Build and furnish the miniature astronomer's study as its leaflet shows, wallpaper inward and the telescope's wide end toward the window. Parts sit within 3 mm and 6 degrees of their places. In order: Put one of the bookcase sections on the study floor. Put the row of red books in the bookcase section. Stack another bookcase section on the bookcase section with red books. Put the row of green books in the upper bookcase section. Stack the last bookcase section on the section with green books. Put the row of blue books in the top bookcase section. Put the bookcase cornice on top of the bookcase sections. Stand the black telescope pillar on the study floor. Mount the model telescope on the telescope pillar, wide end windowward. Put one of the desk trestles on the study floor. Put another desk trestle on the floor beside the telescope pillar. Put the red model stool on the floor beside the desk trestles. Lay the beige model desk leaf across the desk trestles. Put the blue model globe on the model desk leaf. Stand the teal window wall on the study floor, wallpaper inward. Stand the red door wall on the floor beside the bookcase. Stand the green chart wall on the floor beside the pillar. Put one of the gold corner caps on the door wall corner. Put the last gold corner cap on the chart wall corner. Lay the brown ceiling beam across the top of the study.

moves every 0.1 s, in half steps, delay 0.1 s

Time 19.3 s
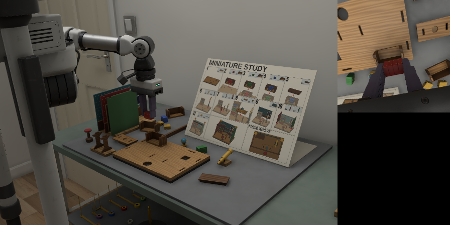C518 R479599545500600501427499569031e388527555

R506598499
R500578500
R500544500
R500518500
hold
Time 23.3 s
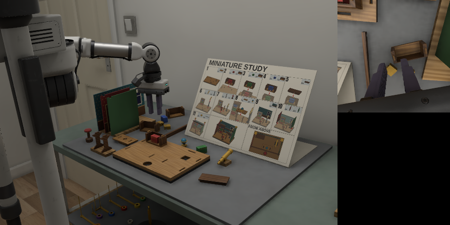C518 R479610582500600500410500544026e393537559

hold
hold
hold
R502516500
R502534500
R500546500
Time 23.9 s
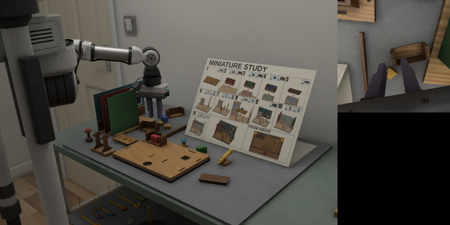C518 R479613582500600501410500543026e393538559

R500544500
R500534500
R500522498
R500510500
R500504500
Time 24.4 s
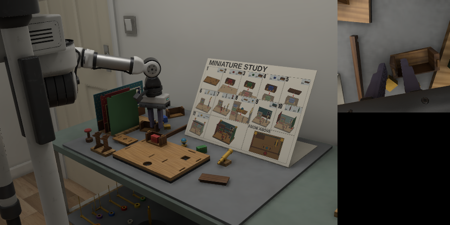C518 R479623582500600501410500543026e394543560

hold
R500500500500500500474
hold
hold
hold
hold
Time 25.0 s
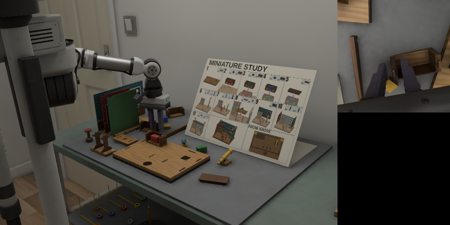C518 R479623582500600501410500543020e394543560

hold
hold
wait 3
R500470500
R501438494500502500500
R504412473500508500500
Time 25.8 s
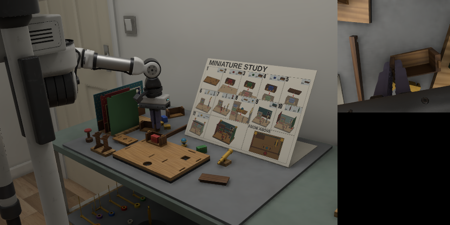C518 R479621582500600501410500543007e394542560

R508410446500516500500
R513426415500522500500
R518450392498524500500
R518464380498524500500
R520468380498524500500
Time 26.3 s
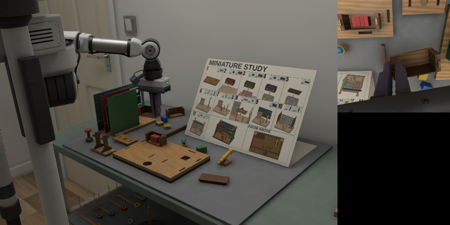C518 R482602566501600502417500555007e393531558

R519480384500522500500
R518500394500518500500
R511530429498512500500
R506550471
R501542496
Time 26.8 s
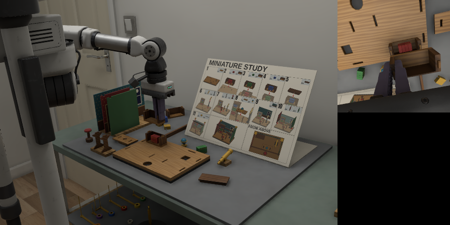C518 R487600539501600501427500569007e399528559

R500520500
hold
hold
hold
hold
R500504502
